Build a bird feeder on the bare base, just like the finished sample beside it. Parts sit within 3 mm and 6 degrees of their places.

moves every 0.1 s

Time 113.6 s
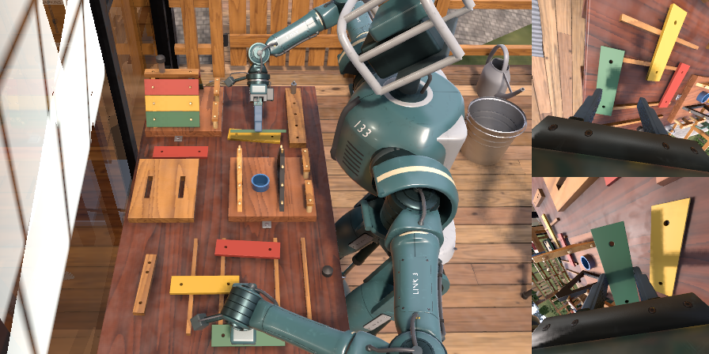C546 R499757545502574433497567574045e563690609 L495755395500592540500460592062e560689341

R503496471482500499500
R502499473484500499500
R501503478489501500500
R501506482493501500500
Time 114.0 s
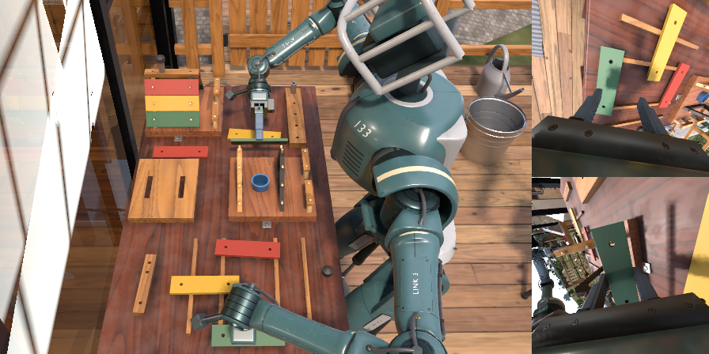C546 R500756534503557418498582557045e559693609 L495755395500592540500460592062e560689341

R501507486496500500500e490502499
R501506489
R500504494
hold
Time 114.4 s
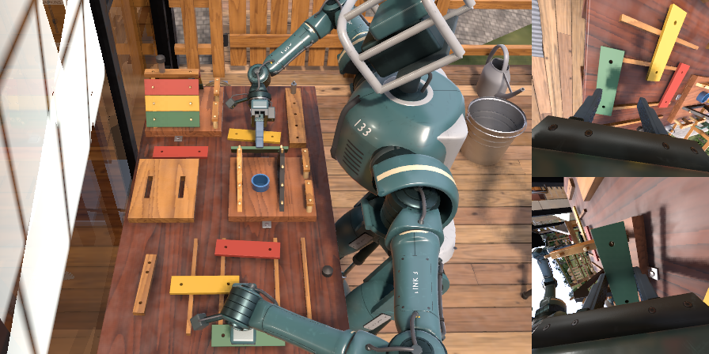C546 R500759529503554416498584554045e556694608 L495755395500591540500460592062e560688341

hold
hold
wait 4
R500501499
R501502497
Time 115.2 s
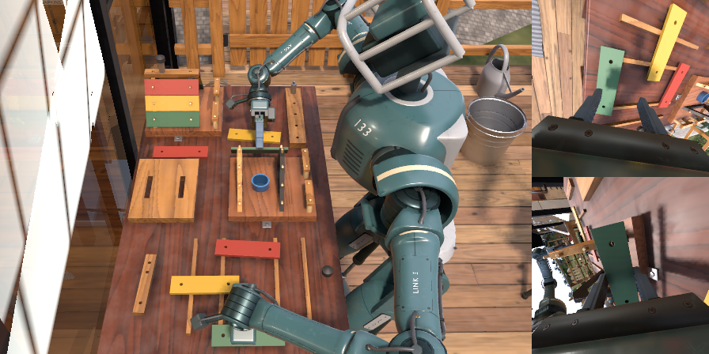C546 R500759528502554416498584554045e556694608 L495755395500592540500460592062e560688341

R501502496
R500503495
R500503495
R501503495
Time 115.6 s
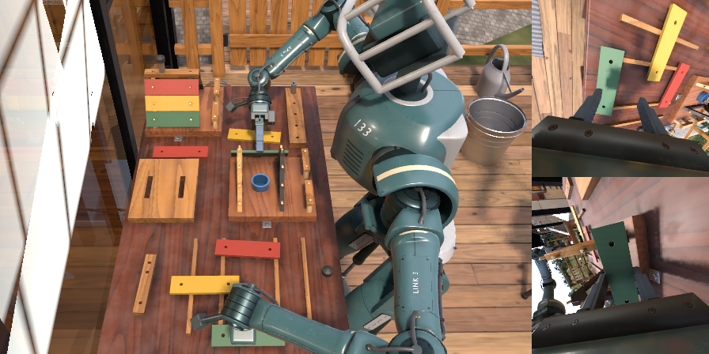C546 R500760526502554416498584554045e555694608 L495755395500592540500460592062e560688341

R501502496
hold
hold
hold
R500500500500500500510
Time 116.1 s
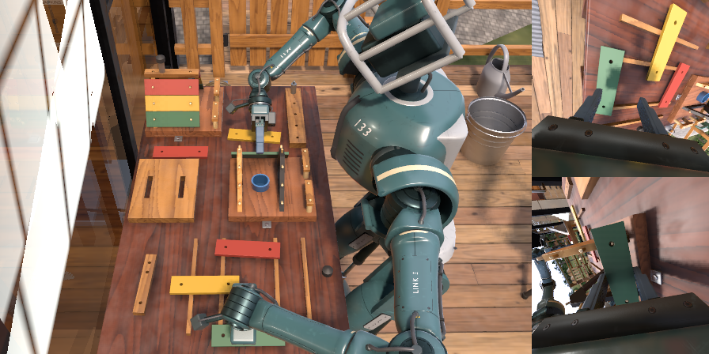C546 R501761526502554416498584554045e554695608 L495755395500592540500460592062e560688341

R500500500500500500503
R500500501500500500505
R499502504
R499499503
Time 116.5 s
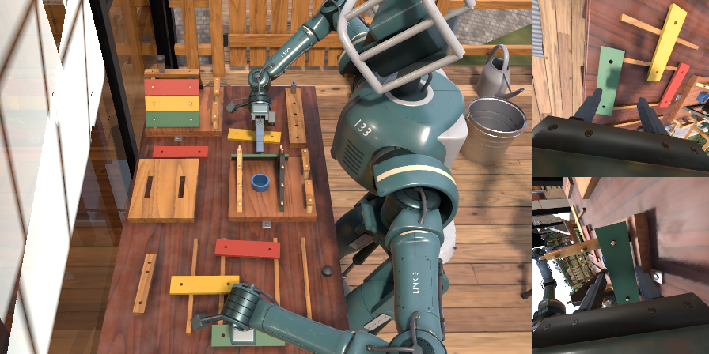C546 R501760526503554416498584554051e554695608 L495755395500591540500460591062e560688341

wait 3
R500500500
hold
hold
R500495508501500500500
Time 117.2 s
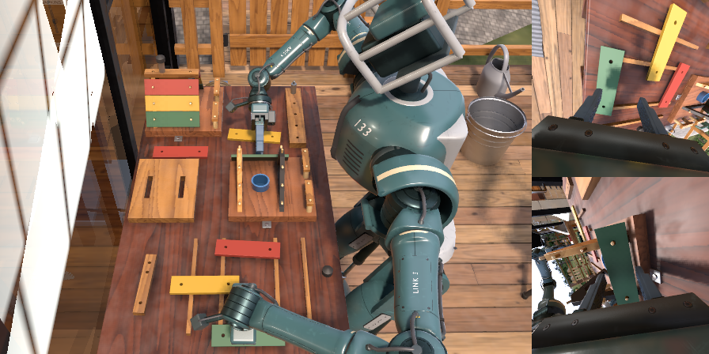C546 R500760526502554416498584554051e555694608 L495755395500592540500460592062e560688341

R500491516503500500510
R499492519509501500500
R498496519515502499500
R497499520518502499500
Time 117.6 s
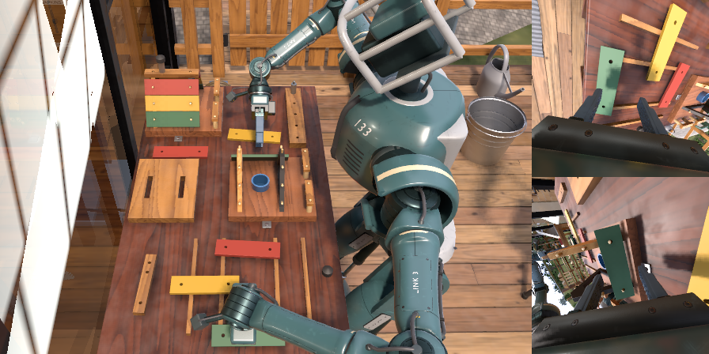C546 R500758533502562421499579562061e559691609 L495755395500592540500460592062e560688341

R496500521519502500500
R496502522520502500500
R497503522519502499500
R496503522519502499500
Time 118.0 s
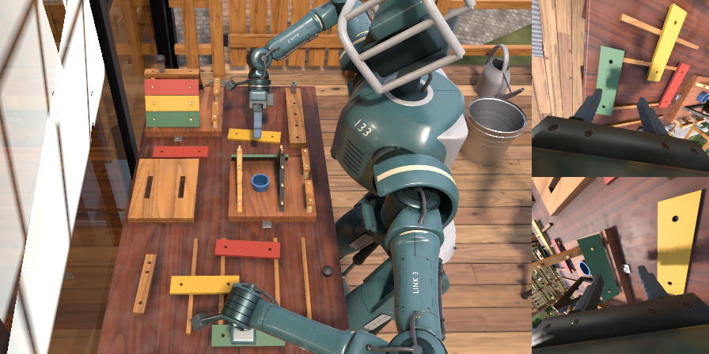C546 R498758543500583445502555583061e561690609 L495755395500592540500460592062e560688341

R496503522519502499500
R496505521519502499500
R496506521520502499500
R497509520520502500500
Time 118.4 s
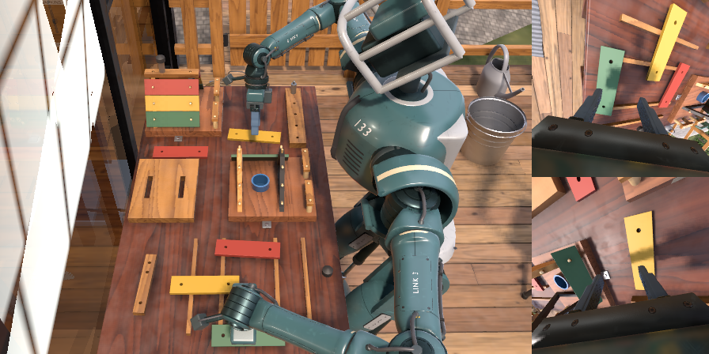C546 R497760553500596471505529596061e558690609 L495755395500592540500460592062e560688341

R497511518519502500500
R498513514517502499500
R499513509514501499500
R500512505509501500500e488501498
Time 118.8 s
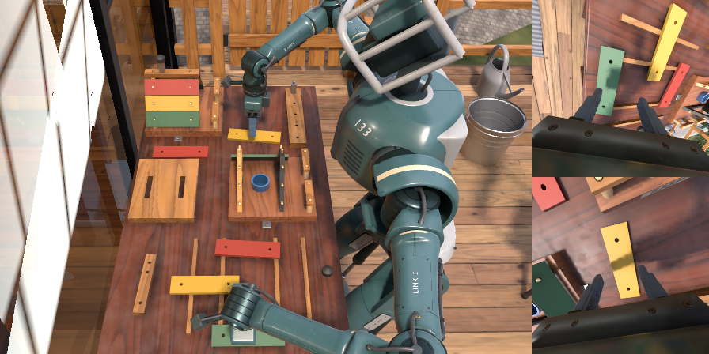C546 R496765559500600496508504600061e552692608 L495755395500592540500460592062e560688341

R501511502505500500500
R500506500
hold
hold
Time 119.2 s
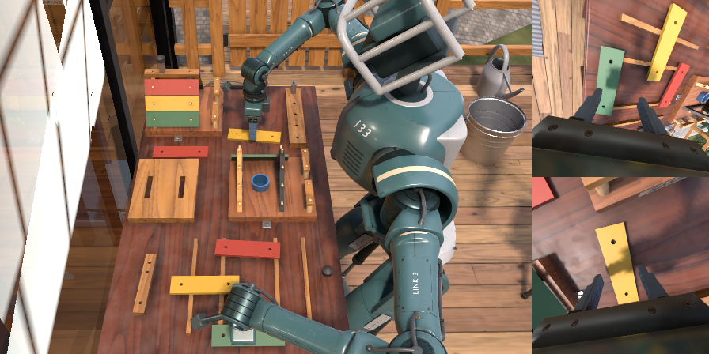C546 R496768559500600501508499600061e550692607 L495755395500592540500460592062e560688341

hold
hold
R500507501
R501513501500501499500
R501513500
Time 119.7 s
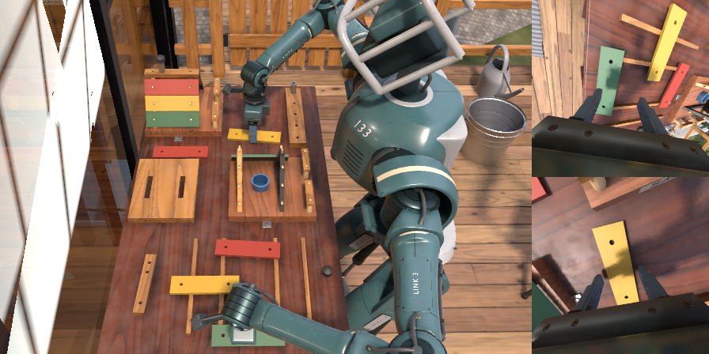C546 R496772560501600500509500600061e549693607 L495755395500592540500460592062e560688341

R500509500
hold
R500501500
R499500500500500501476
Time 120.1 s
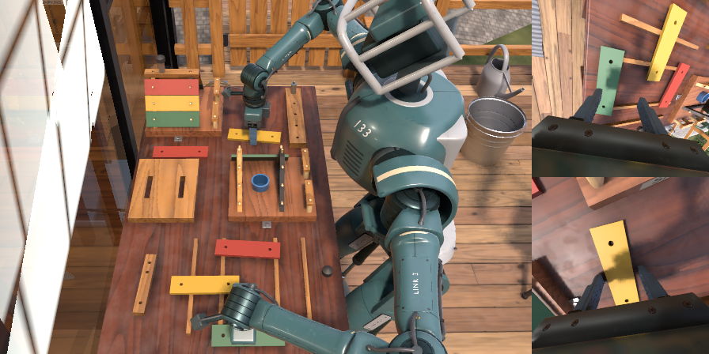C546 R496773560501600500509499600061e549694607 L495755395500592540500460592062e560688341

hold
hold
hold
hold
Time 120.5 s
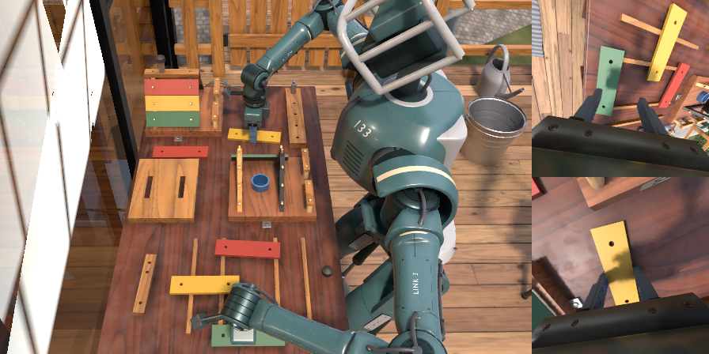C546 R496773560500600501509499600045e549694607 L495755395500592540500460592062e560688341

hold
hold
R500500500500500500490
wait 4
R500492499498499500500
R501484497495499500500
R501481493490499500500
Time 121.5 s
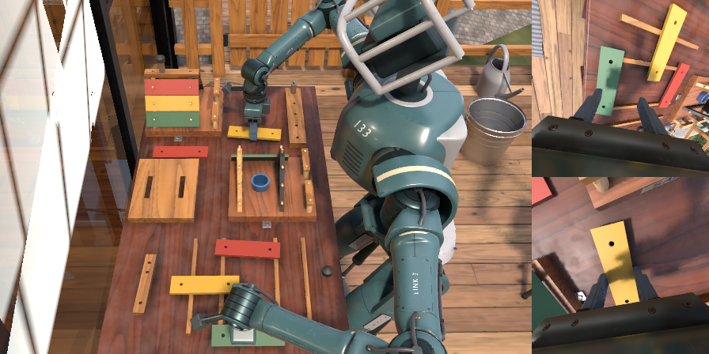C546 R496769559500600495508505600045e551693607 L495755395500591540500460591062e560688341

R502481488486499500500
R502480484483498500500
R502480482481498500500
R502481481481498501500
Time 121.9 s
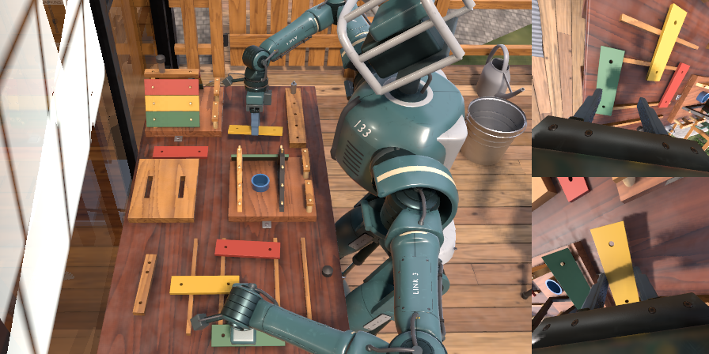C546 R497760552500595470505530595045e557691609 L495755395500591540500460591062e560688341

R503482480482498501500
R504483479482498500500
R503483479482498500500
R503483479482498501500
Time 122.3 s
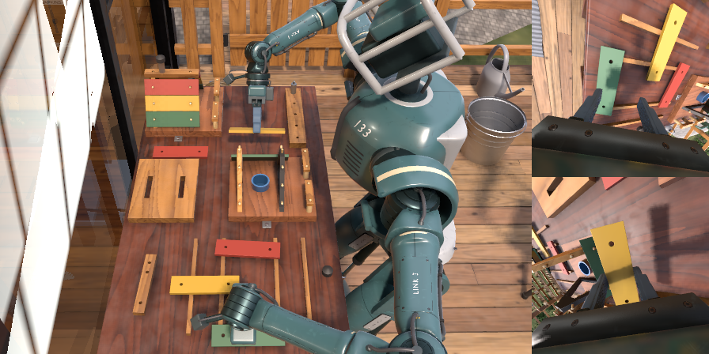C546 R498753543501584446502554584045e561690609 L495755395500591540500460592062e560688341

R503484478482498501500
R503485477482498500500
R503487477482498500500
R503491477482498501500
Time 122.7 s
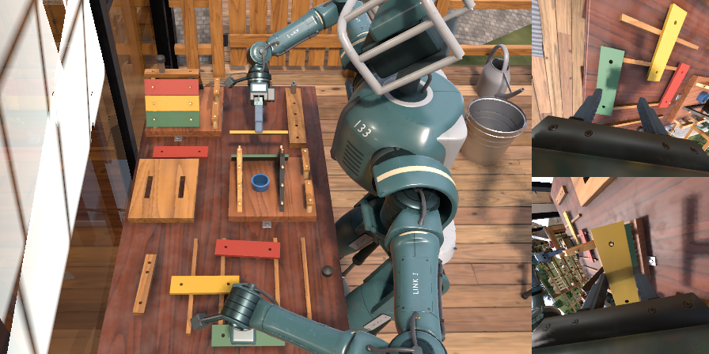C546 R500747533502567425499575567045e562690609 L495755395500592540500460592062e560688341

R503495478484499501500
R502500481488499500500
R501504484492499500500
R500506486496500500500
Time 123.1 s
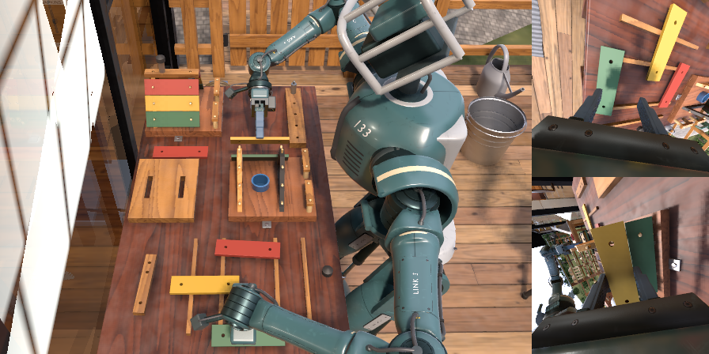C546 R500747526503554416498584554045e559691609 L495755395500592540500460592062e560688341

R501506488
R501504493
hold
hold
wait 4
